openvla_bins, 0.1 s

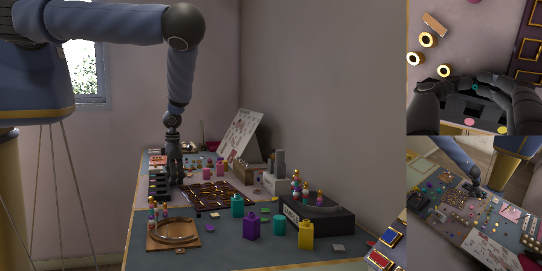R -122 196 1294, 0 98 18, 37 17 -91, 5, tips 0 -14 159, 15 14 160, -15 14 160. Camera 393, -1 -99 -15

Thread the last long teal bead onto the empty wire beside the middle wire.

128 128 128 128 128 128 5 128 124 128 128 127 128 128 132 128
